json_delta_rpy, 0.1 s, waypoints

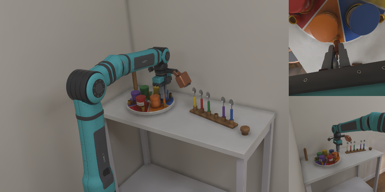R 534 -338 947, 0 -1 -100, 75 -66 0, 10. Base. Camera -1040 -204 1690, 91 -2 -42, -7 -99 -11

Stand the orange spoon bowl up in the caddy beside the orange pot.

{"arm": {"position": {"x": 0.2, "y": -0.2, "z": -1.3}, "rotation": {"roll": 0.6, "pitch": -0.2, "yaw": -0.5}, "grip": 0.26}, "base": {"forward": 0.0, "left": -0.1, "turn_left": 0.0}}
